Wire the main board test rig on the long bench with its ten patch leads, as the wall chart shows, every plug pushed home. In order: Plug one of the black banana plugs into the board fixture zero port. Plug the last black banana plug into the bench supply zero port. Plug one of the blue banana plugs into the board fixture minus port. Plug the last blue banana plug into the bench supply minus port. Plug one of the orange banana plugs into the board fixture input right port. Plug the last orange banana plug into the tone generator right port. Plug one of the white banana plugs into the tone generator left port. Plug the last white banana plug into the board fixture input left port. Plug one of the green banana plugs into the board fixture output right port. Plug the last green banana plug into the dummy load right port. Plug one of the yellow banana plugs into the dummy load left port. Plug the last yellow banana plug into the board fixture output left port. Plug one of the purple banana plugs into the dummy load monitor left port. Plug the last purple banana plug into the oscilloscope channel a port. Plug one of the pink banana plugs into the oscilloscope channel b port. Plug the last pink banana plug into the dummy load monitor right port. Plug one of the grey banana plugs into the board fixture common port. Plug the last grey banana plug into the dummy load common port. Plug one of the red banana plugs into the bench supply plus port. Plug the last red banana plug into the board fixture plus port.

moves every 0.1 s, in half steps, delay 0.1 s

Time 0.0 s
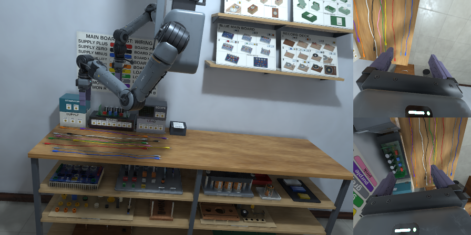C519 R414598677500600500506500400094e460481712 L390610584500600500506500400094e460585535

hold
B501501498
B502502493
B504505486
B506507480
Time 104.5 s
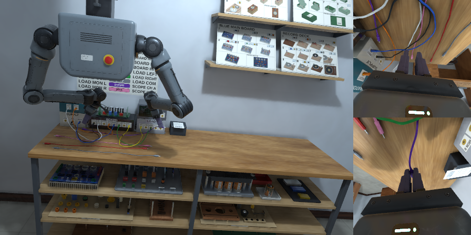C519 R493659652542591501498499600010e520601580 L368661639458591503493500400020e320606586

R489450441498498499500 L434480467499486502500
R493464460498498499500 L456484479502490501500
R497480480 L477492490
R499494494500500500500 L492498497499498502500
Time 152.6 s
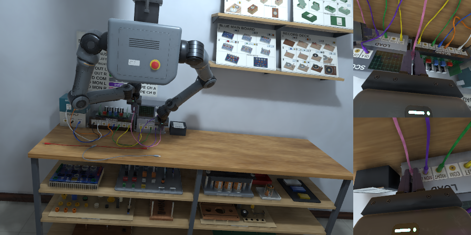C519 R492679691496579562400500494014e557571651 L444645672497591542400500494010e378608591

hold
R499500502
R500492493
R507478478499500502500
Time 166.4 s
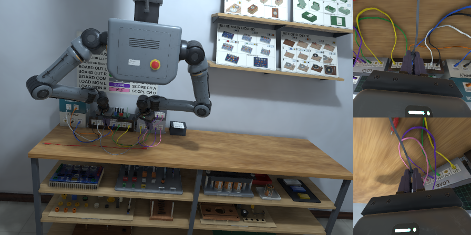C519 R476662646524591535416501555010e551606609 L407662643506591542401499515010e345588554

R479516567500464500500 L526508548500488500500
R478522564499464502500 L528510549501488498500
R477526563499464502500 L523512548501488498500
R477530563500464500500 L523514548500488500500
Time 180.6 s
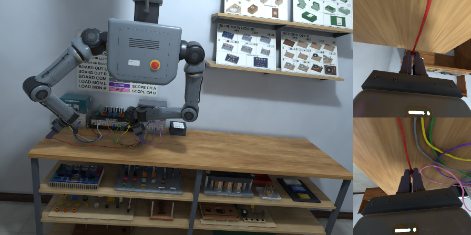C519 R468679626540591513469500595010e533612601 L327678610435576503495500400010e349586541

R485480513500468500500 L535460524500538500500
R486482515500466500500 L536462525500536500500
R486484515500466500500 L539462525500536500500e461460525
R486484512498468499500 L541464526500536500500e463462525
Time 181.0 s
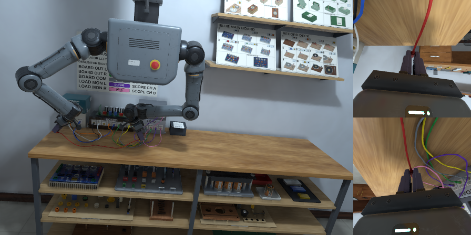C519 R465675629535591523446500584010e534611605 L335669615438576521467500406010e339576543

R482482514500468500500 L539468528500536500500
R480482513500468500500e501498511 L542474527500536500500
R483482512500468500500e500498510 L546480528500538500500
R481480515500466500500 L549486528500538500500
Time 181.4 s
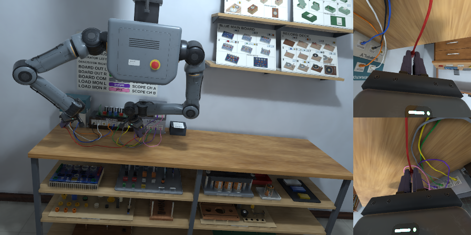C519 R461671632529591531427500568010e535610608 L345662621447576538442500418010e333570548

R479478517500466500500 L552492530501536498500
R479478514500468500500 L554496531501536498500
R479478514500468500500 L554498529500536500500
R479478514500466500500 L555496530500536500500
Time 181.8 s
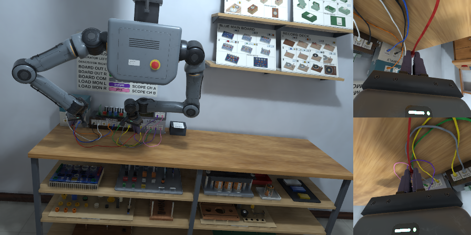C519 R456666635520591537412500547010e535609611 L356660627459576551422500438010e332569549

R479478514500466500500 L557494531500538500500
R479478514500468500500 L554490529500538500500
R478478516500468500500 L553488526501536498500
R479478514500468500500 L555486527501536498500
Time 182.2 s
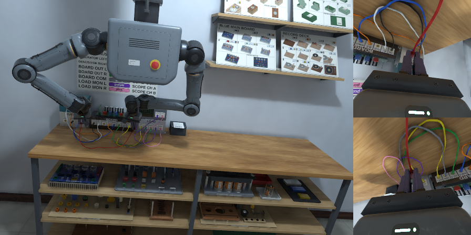C519 R452661638510591541403500523010e536608614 L368659634475575561407499462010e331568551

R480478513500468500500 L551488526500536500500
R483482509500470500500 L544488521498534499500
R488488506500476500500 L527490514498528499500
R494494505500484500500 L512494507500520500500
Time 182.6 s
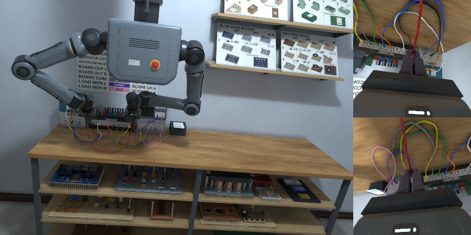C519 R448657641500590543400500500010e537607615 L379656639492576565401500487010e329566555

R499498502500492500500 L506498502
hold
hold
hold
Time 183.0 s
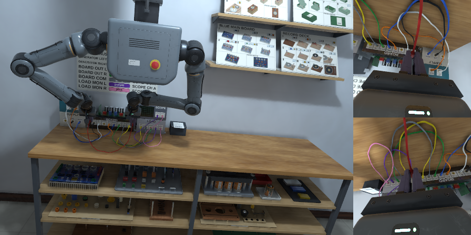C519 R447657641497590543400500494010e537607616 L380656639496575565400500494010e327563556

B500501500
B500508500
B501520500
B501533500
B501545500
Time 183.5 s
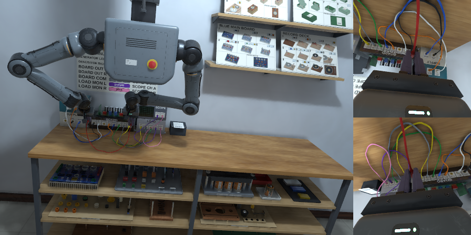C519 R442657641498590543400500494010e534607616 L375656639495575565400500493010e323563556

B501554501
B501559501
B502560500
B502558500
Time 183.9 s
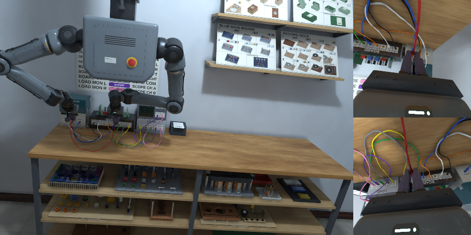C519 R417657639497590543400500494010e511607614 L350656637495575565400500493010e301563554

B501553501
B501544501
B501533500
B501521500
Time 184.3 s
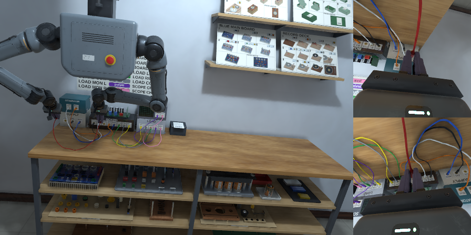C519 R395657638497591542400500494010e487607613 L327655636495575565400500493010e277563553

R504500501500498500500
hold
hold
hold
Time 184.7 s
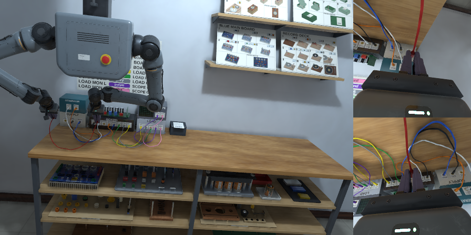C519 R392657638497590542400500493010e482607613 L325656636495575565400500493010e272563553

hold
hold
hold
R500510520 L491510518
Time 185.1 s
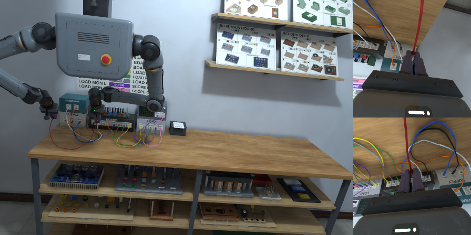C519 R392657638497590543400500493010e482607613 L325656636495575565400500493010e272563553

R497520543 L479520537
R494532571 L468532561
R493542585 L460544575
R494546594 L455548582500502500500
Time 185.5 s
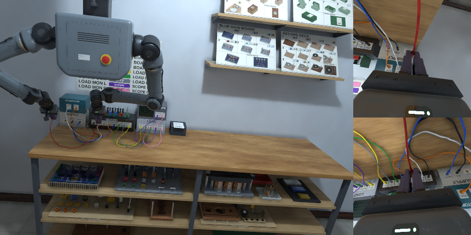C519 R391662649497591542400500493010e481606616 L319661646495575566400499493010e273566555

R495546595 L459548582
R496546588 L472546579
R494542576499502502500 L491544571498500499500
R497536556e474484528 L521536559
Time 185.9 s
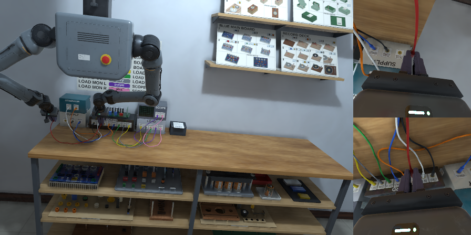C519 R390673669497591542400500494010e476602624 L312672664496575566400500494010e278577561

R498528536500500500500 L543528546
R501522526 L550522536
R499518517 L541516526
R498508509 L522508514
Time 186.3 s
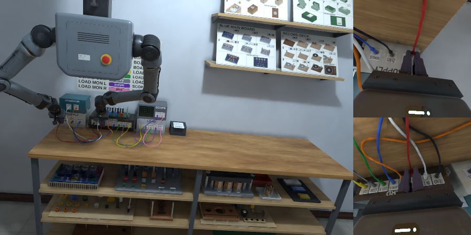C519 R390679677498591542400500494010e471599629 L321678673496576565400500494010e287588568

hold
R500500500
hold
L500500500
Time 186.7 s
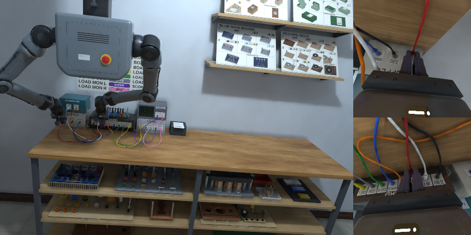C519 R390679678498591542400500494010e471599629 L322679675496576565400500494010e289591569

hold
L500502500
L501502498
hold
hold
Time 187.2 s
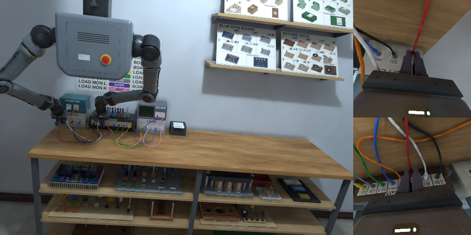C519 R390679678498591542400500494010e471599629 L322679675496576565400500494010e289591569

hold
R500500510 L500498510
R500500520 L498496519500502500500
R499498522 L499496522
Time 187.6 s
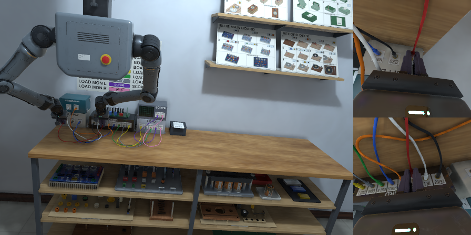C519 R390680679498591542400500494010e470599629 L322679676496576565400500494010e290591570

R498498516 L498498519e499500514
R499500514 L499500514e500500513
R499498517 L498498516e503502510
R499498514502500501500 Le504502505
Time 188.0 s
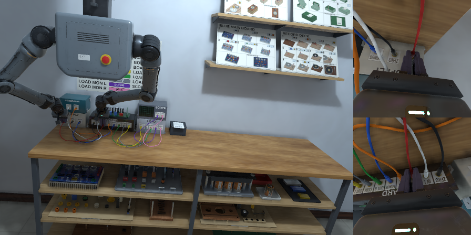C519 R389679682498591542400500494010e469598630 L322679679496576565400500495010e290591572

hold
L500498510
hold
R500498510 L499498512
R499496517 L498496519503500500500
R499494524503500500500 L499494527
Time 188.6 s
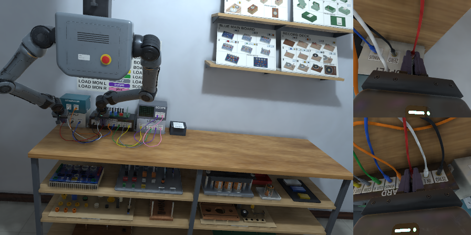C519 R389679682497591542400500494010e469598631 L322679679496576565400500495010e290591573

R498492532504500501500 L498492532504500501500
R499492537507500500500 L498490539506500499500
R497490543 L497488546
R498488539 L497486550
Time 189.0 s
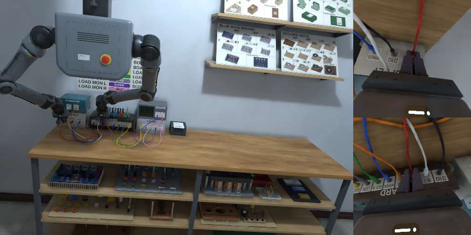C519 R389680684497591542400500493010e468597632 L322679680496576565400499495010e291592574

R498490532 L498488539
R500494520 L498490526
R500498510503502502500 L500494513506498499500
R500500500 L500496503503500500500
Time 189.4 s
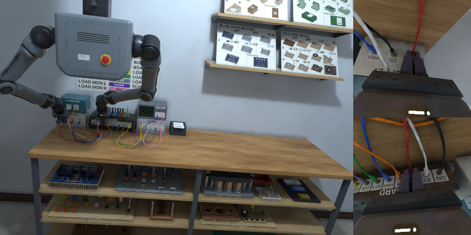C519 R389680684498591542400500493010e468597631 L322679680496576565400500495010e291592574

R501500498 L502496501
R501500498500500500500
hold
hold
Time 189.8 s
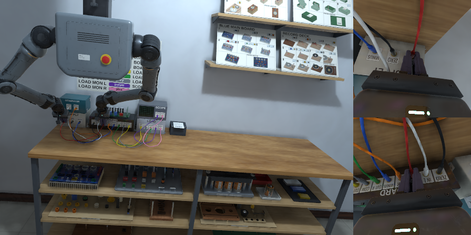C519 R389680684497590542400500494010e469598631 L322679680496576565400500495010e291592573

L501498498
L501500496
R501500498
hold
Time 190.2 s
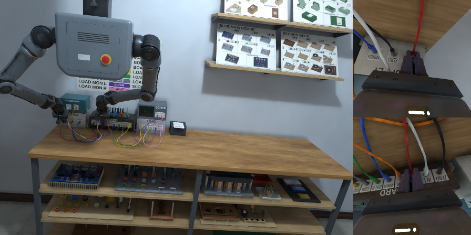C519 R389680684497591542400500494010e469598631 L322679680496575566400500495010e291592573

hold
R501498506 L501498506
R500496513503500500500 L499496517
R500494520 L499492527503500500500
R499492527 L498490536506498499500
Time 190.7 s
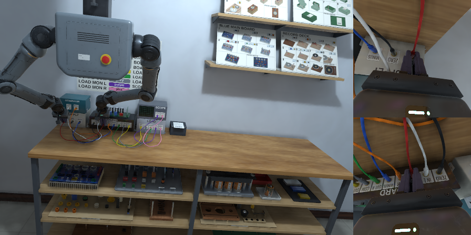C519 R389680684497590543400500494010e468597631 L322679680496576565400500495010e291592573

R499490534504500501500 L499488544
R497488540 L498484552507500500500
R498486542 L497484553511500499500
L495484552516500499500
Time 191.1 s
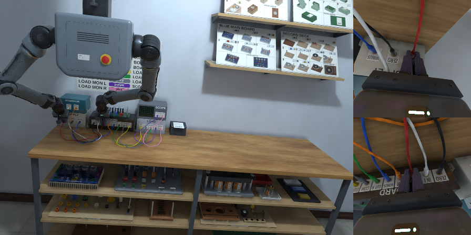C519 R389680684498591542400500493010e467597631 L322679680496576564400499494010e292593575

R498486542509502502500 L495484552518500499500
L497484550518500499500
L497486550517500501500
Le506504512
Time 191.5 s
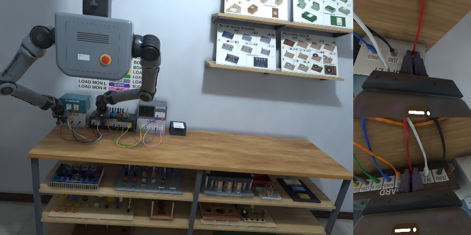C519 R389680684498591542400501493010e467597632 L322679681496573568400500495010e292593574

hold
L497484550506500499500
L497484550501500498500
L497484550501500498500
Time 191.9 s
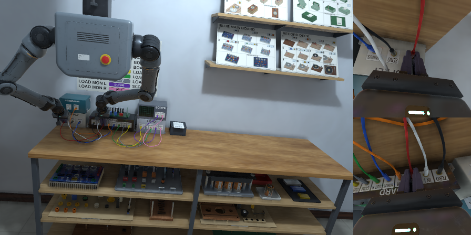C519 R389680684498591542400501493010e467597632 L322679681496573569400499495010e292593574

L498484542500500497500
R500488540 L498484539498500499500
R500490530506502502500 L499488527
R500494520 L501492516503500500500
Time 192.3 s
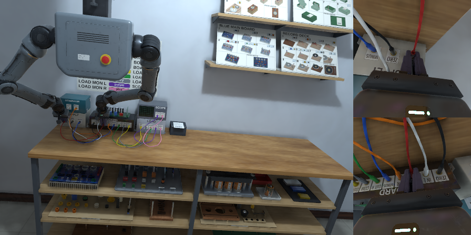C519 R389680684498591542400501493010e467597631 L322679682496576565400499494010e292593576

R501498508504502501500e505496504 L502496501
R501500498502502501500e505498504 L502498491501500498500
R502500497 L503500490
L503500490
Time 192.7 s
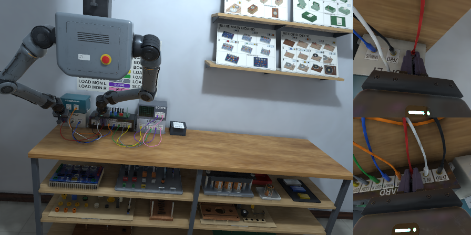C519 R389680684497591542400500494010e468597631 L322679682496575566400499494010e291592574

hold
L503500490
R502500497500500500510
hold
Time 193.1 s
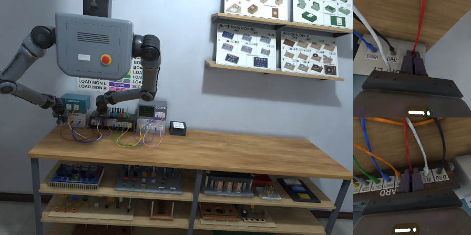C519 R389680684497590542400499494010e469597631 L322679682496575566400500494010e291592574

hold
hold
L502500491
L500498500
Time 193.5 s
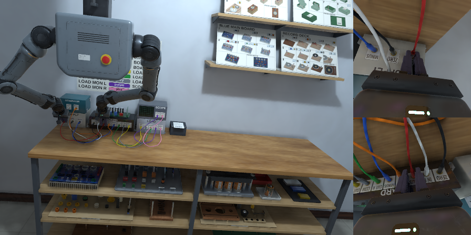C519 R390679684497590543400499494020e469597631 L322679682496575566400500494010e291592574

L500496510
L500494520
L499492524
L501496516
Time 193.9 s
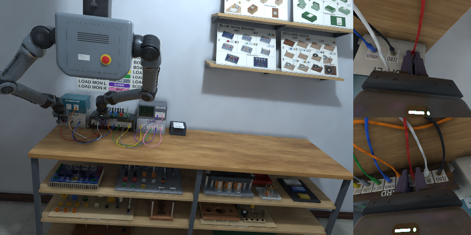C519 R389680683497591542400499494020e469597631 L322679682496576565400499494010e291592575

L499498504
L500500503
R499500502
hold
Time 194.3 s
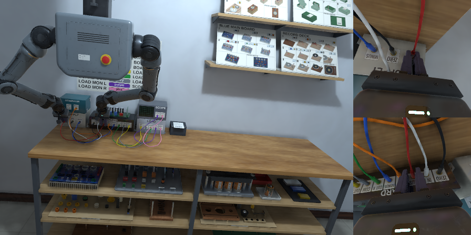C519 R389680684497591542400499494020e469597631 L322679682496576565400499494010e291592574

hold
L500500503501500498510
hold
hold
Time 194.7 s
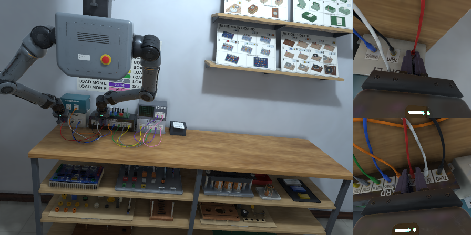C519 R389680683497591542400499494020e469597631 L322679682496575566400500494010e291593574

hold
R500498500 L499496502
R501486488 L497484490
R503474477 L491474476497500500500
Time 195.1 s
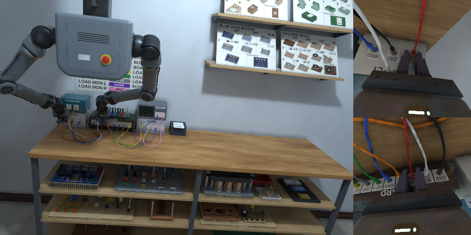C519 R390679683497590542400499494020e469597631 L322678682496575566400500494020e291592574

R500470470 L465472460493500500500
R504472468500500497510 L442474451486500499510e449444478
R515464461 L443468443483500499500e443432482
R530456455500500500527 L455458440481500498527
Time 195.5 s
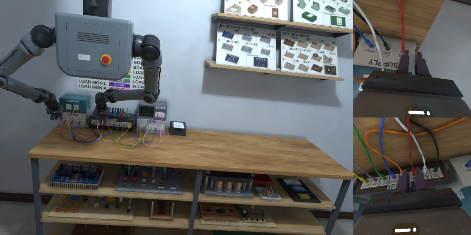C519 R390672676498591542400500494020e473599628 L313672673496580561400500494020e283584569

R548450451 L479454439481500498500
R556446447500500500533 L497448442483500499529
R556446450 L504448445483500499500
R551452453500500500511 L503452450484500498509
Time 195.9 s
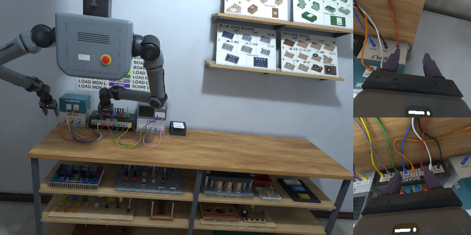C519 R401661665497591542400499494063e485604619 L309661660497587550400500494063e273569566

R541462463 L500460460488500499500
R529474475 L502474471490500500500
R515486487500502497500 L501488486
hold
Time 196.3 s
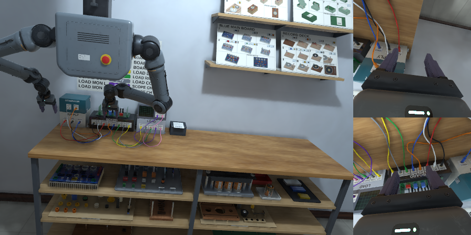C519 R408653658497591542400499494070e493607608 L310653652497590543400500494070e269559566

hold
hold
hold
hold
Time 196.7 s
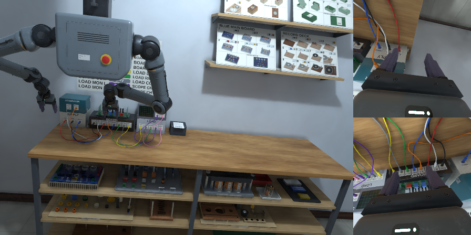C519 R409653658498591542400500494070e492607606 L310653652497591542400500494070e268559566

hold
hold
hold
hold
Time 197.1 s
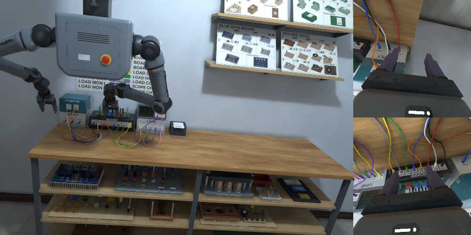C519 R409653658498591542400500494070e492607606 L310653652497591542400500494070e268559566

hold
hold
hold
hold
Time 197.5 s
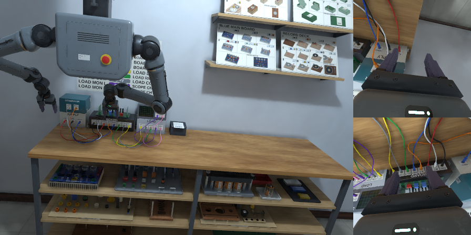C519 R409653658498591542400500494070e492607606 L310653652497591542400500494070e268559566

done
